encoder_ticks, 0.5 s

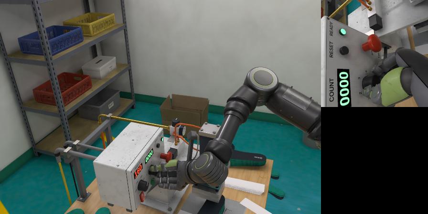R joints 138 57 30 111 55 86 59, 519 -373 1039, 82 -55 -18, -50 -50 -71, 20, tips 18 35 112, 24 72 114, 6 72 114, -11 67 112, -28 70 99. Torso joints 785. Camera 725 299 1639, -29 -83 -48, -93 36 -6
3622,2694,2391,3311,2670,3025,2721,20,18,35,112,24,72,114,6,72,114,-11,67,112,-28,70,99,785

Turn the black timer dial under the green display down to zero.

3527,2508,2359,3210,2721,3147,2566,5,23,72,90,23,48,108,6,60,110,-11,67,112,-28,69,99,785
